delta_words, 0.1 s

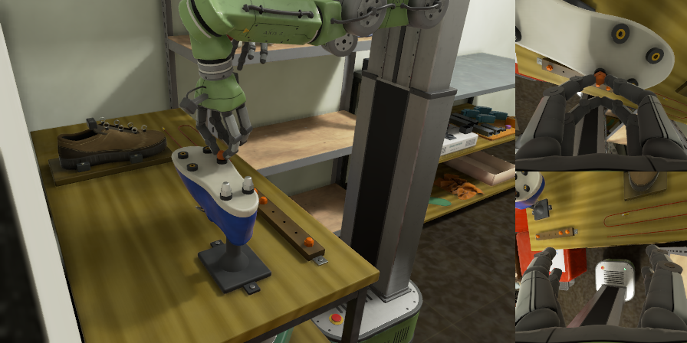R -29 269 1168, -18 87 -45, -44 34 83, 126, tips 18 -74 147, 18 74 147, -18 74 147, -18 -74 147. L -54 339 747, 10 99 13, -79 -1 61, 11, tips 19 12 146, 18 -15 146, -18 -6 144, -18 6 144. Base. Camera 538, 1 47 88, 100 -2 0

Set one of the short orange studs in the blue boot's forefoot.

R down 1 near 1 L right 3 down 1 near 4 cw 19 tipright 1 close 11t500490496i499516494m500509496r500492496 B500500500
